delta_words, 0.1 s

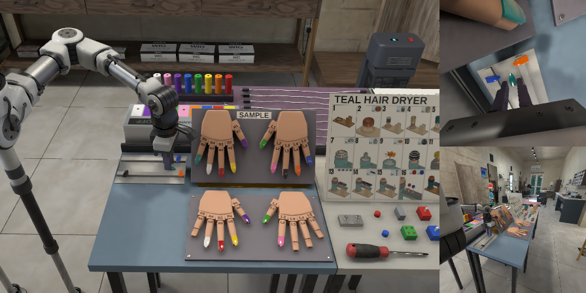R -140 777 856, 0 100 0, -15 0 -99, 18. Base. Camera 1665, 1 64 77, 100 -2 0

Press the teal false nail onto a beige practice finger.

R down 9 B500500500
